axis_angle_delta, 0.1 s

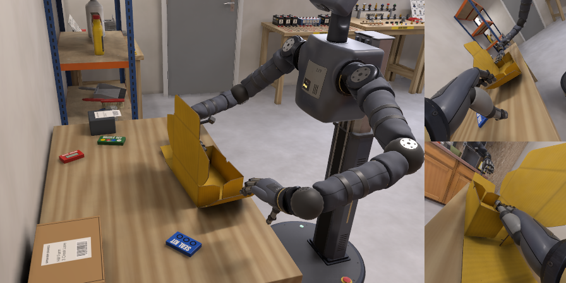R 542 -79 20, 2 50 -86, 27 83 49, 29, tips 56 104 74, 26 141 100, 5 154 102, -18 145 97, -39 123 86. L 492 398 139, 8 -44 -89, -16 88 -45, 81, tips 15 1 125, 21 -94 126, 4 -96 125, -12 -94 122, -28 -96 107. Base. Camera 928 1199 778, -30 -84 -45, -95 32 4

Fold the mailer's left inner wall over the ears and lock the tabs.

right position: -0.2 -0.1 -1.2; rotation: -0.23 0.97 0.03 2.5; gripper: 3.0; thumb: 0.1 -0.1 0.1; index: 0.1 0.2 -0.3; middle: 0.0 0.0 0.0; ring: 0.0 -0.1 0.0; little: -0.2 -0.2 0.2
left position: 0.2 -0.5 -0.3; rotation: -0.98 -0.22 0.00 0.5; gripper: 7.5; thumb: 0.0 -0.3 0.0; index: 0.0 0.4 0.0; middle: 0.0 0.5 0.0; ring: 0.0 0.5 0.0; little: 0.0 0.1 0.1
